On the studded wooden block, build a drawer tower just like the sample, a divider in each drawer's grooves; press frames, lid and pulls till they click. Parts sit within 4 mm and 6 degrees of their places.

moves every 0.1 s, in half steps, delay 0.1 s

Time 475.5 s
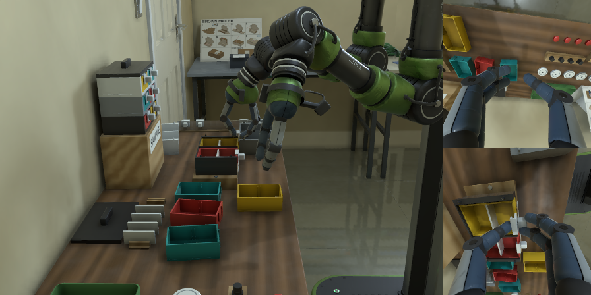C520 R510607568493600501600507494013t500485644i512521647m488510645e607567607 L519581453475597502496501400022t500519645i512481647m488481647e604567499

Rt500508497
Rm500503501
hold
R500500502494502499500
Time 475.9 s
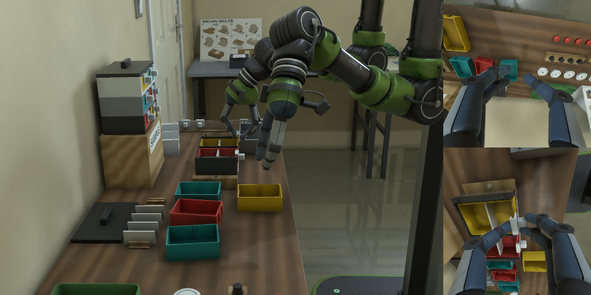C520 R510608568493600500600507494014t500485644i512521647m488511645e607567607 L519581453475597502496501400022t500519645i512481647m488481647e604567499

R501502504486506498500
R501502506479508497500
R501504506477510497500
R501508504484508498500
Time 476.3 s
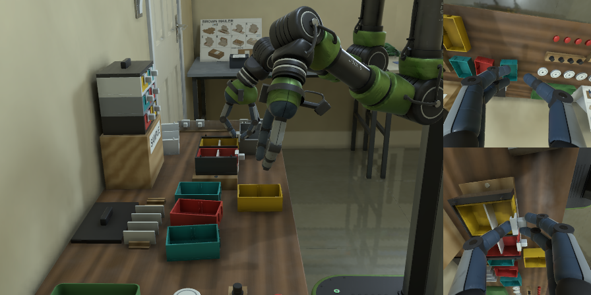C520 R510608568494600493599505491014t500485644i512521647m488511645e607567608 L519581453475597502496501400022t500519645i512481647m488481647e604567499

R501512504
R501512504
R501508504502500500500
R500506500514500500500
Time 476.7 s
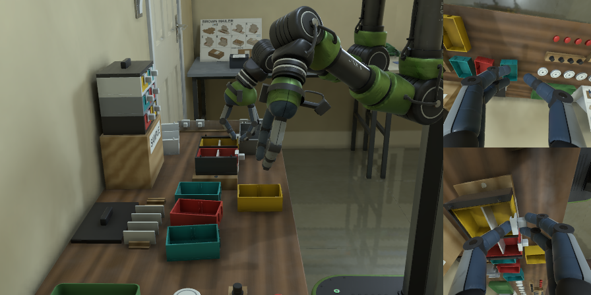C520 R510610568494599488599504488014t500485644i512521647m488511645e608567608 L519581453475597502496501400022t500519645i512481647m488481647e604567499

R501504496528500500500
R501504494526500500500
R501504494518500499500
hold
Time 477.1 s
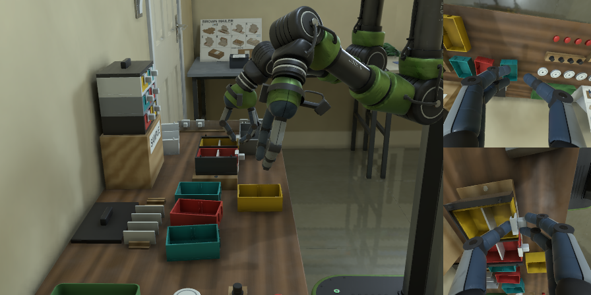C520 R510611568495600499599505489014t500485644i512521647m488511645e606567607 L519581453475597502496501400022t500519645i512481647m488481647e604567499

hold
hold
hold
R500502500
R500504500
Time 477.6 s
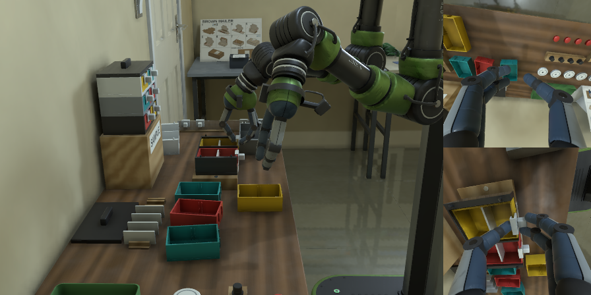C520 R510611568495600502599505489014t500485644i512521647m488511645e605567606 L519581453475597502496501400022t500519645i512481647m488481647e604567499

R500510500
R500514502
R500516502
R502516502
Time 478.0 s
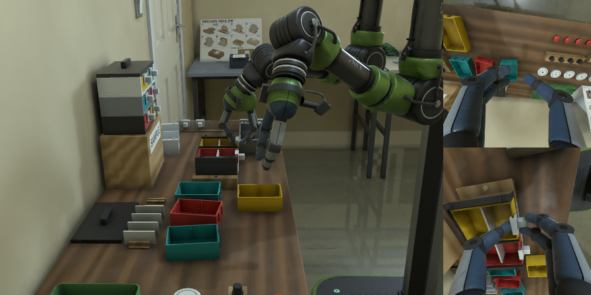C520 R509612568495600502599505489014t500485644i512521647m488511645e605567606 L519581453475597502496501400022t500519645i512481647m488481647e604567499

R502512502
hold
hold
hold
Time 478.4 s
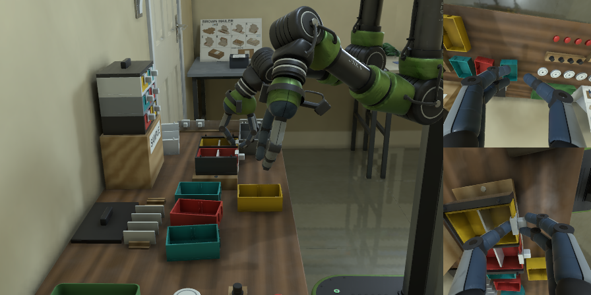C520 R509615568495600501599505489014t500485644i512521647m488511645e605567606 L519581453475597502496501400022t500519645i512481647m488481647e604567499

Rt500504499i500491497m500501501
R502498500t500501500i500500501m500501500
Rt500499500i500501500m500502500
Rt500497500i500502500m500504500
Rt500496500i500503499m500505500
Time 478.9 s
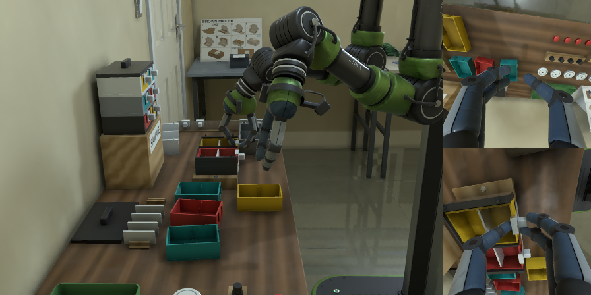C520 R509615568495600502599505489016t500483644i512523648m488511645e605567606 L519581453475597502496501400022t500519645i512481647m488481647e604567499

Rt500493500i500505499m500512501
hold
Rt500495501i500500499m500508501
Ri500498500
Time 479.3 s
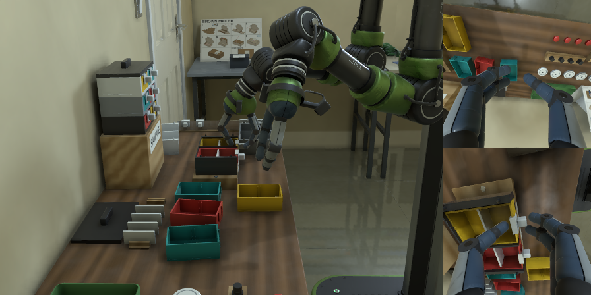C520 R509615568495600502599505489031t500477644i512527647m488522646e605567606 L519581453475597502496501400022t500519645i512481647m488481647e604567499

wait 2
Ri500499500
R502496502
hold
R502490502
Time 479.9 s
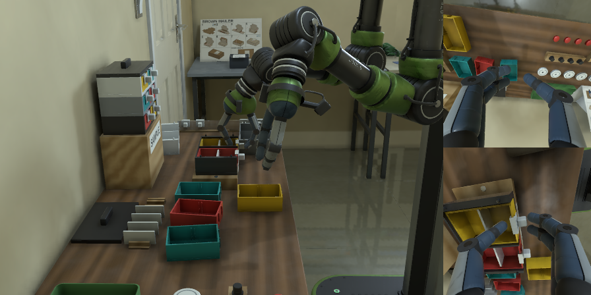C520 R509614568495600502599505489032t500475645i512525647m488524646e605567606 L519581453475597502496501400022t500519645i512481647m488481647e604567499

R502480502
R508472501498498502500
R520470499499494504500
R530476499499492506500
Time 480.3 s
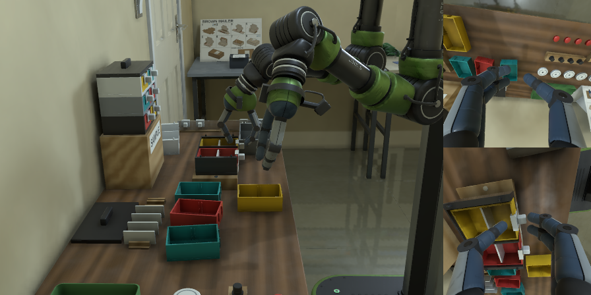C520 R510611568494600501599506489032t500475645i512525647m488524646e605567606 L519581453475597502496501400022t500519645i512481647m488481647e604567499

R532486499
R526496500500496502500
R516508502
R508516501
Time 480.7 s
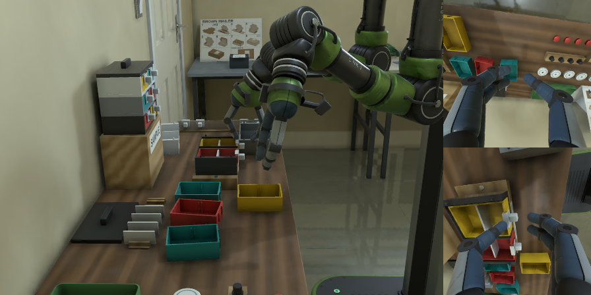C520 R514609567492600501599508492032t500475645i512525647m488524646e610567609 L519581453475597502496501400022t500519645i512481647m488481647e604567499

R502522502
R500524500
R500530500
R500532502t500498501
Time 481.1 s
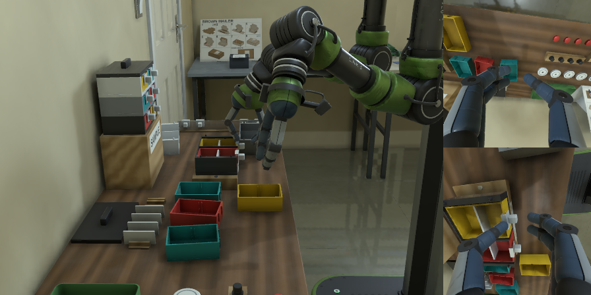C520 R514611567491600501599509493031t500477644i512525647m488524646e610567609 L519581453475597502496501400022t500519645i512481647m488481647e604567499

R502530502t500496502
hold
Rt500494503
Rt500493504
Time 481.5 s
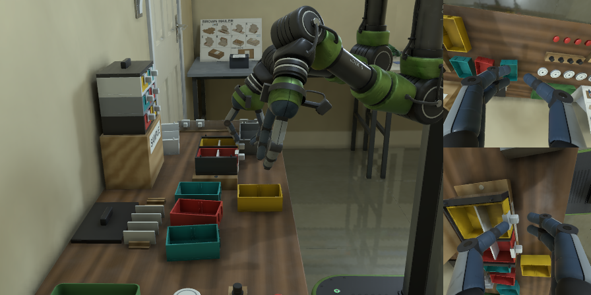C520 R514611567489599501599511492029t500478643i512525647m488524646e610567609 L519581453475597502496501400022t500519645i512481647m488481647e604567499

Rt500492504
Rt500491504
R504514501t500495502
R504488501t500504500i500493499m500494499
R504466512499512492500t500516495i500485496m500485496
R507450529495532493500t500528487i500477491m500477491
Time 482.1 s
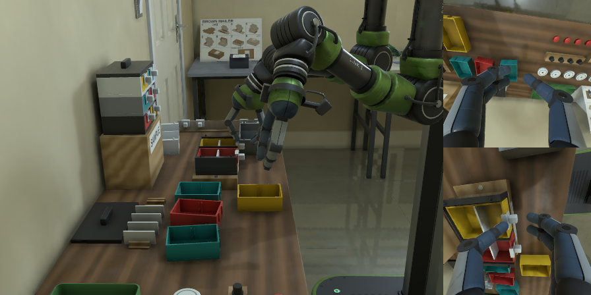C520 R514611567491600501599509492026t500478644i512522646m488521646e610567609 L519581453475597502496501400022t500519645i512481647m488481647e604567499

R512448549491552493500t500526487i500478491m500478491
R518464566489564496500t500487506i500509504m500509504
R520484580489568496500t500481510
R519498584491570495500t500481509
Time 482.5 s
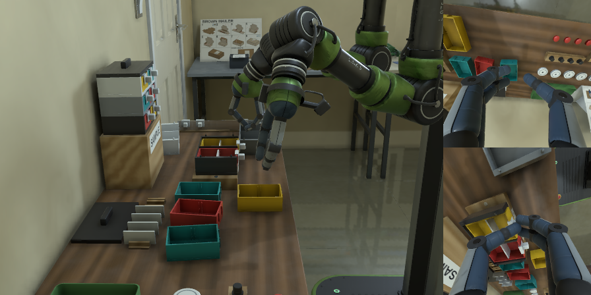C520 R516604575494600498594505466001t500492640i512510643m488510643e610567609 L519581453475597502496501400022t500519645i512481647m488481647e604567499

R518506588491570497500
R517510586492570499500
R519512586490570500500
R522512588490570502500m500501500
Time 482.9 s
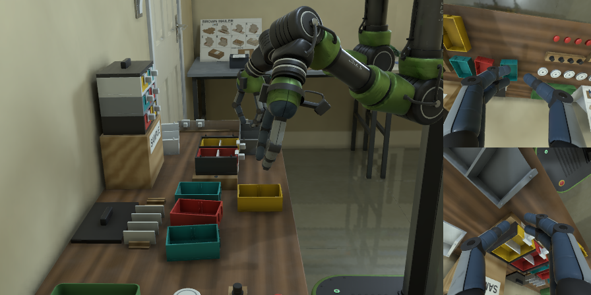C520 R518605588494600495574501433023t500479646i512520647m488519646e613567610 L518581453475597502496501400022t500519645i512481647m488481647e604567499

R522512588490570502500
R520512588490570504500
R519514586492572503500
R521516586493572505500
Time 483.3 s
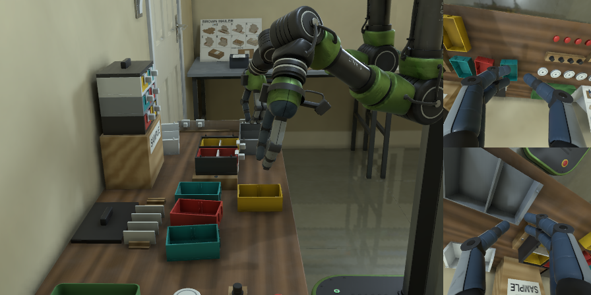C520 R521607602490599491544496410024t500479646i512520647m488520646e616567611 L519581453475597502496501400022t500519645i512481647m488481647e604567499

R520522580493570505500
R519534568493566507500
R514534550495554505500
R509526531498534502500
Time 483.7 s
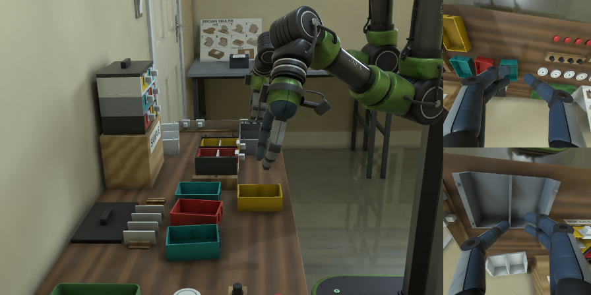C520 R524611614484598492508493401024t500479646i512520647m488520646e619567610 L519581453475597502496501400022t500519645i512481647m488481647e604567499

hold
hold
R502500502
hold
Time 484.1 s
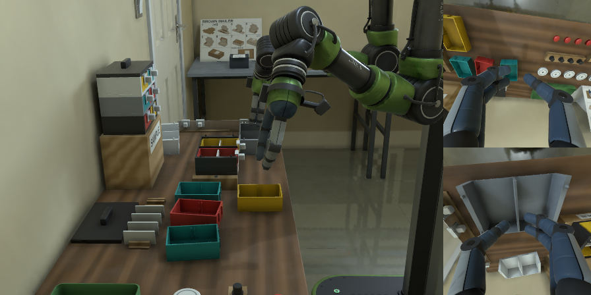C520 R524613617483598493497492400024t500479646i512520647m488520646e619567610 L519581453475597502496501400022t500519645i512481647m488481647e604567499

hold
R505516495
R507532493500502500500
R505540493
R503538495
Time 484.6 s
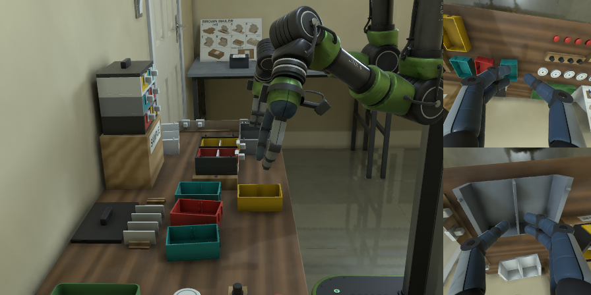C520 R525616616483598493496493400024t500479646i512520647m488520646e619567610 L519581453475597502496501400022t500519645i512481647m488481647e604567499

R502536498
R502532500
R502522500
hold
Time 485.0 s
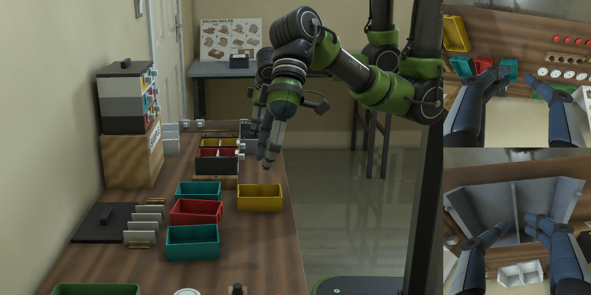C520 R525622616483598493496492400024t500479646i512520647m488520646e620566610 L519581453475597502496501400022t500519645i512481647m488481647e604567499

hold
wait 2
R502502502500500502500t500505500i500495500m500495500
hold
R502502502t500505500i500495500m500495500
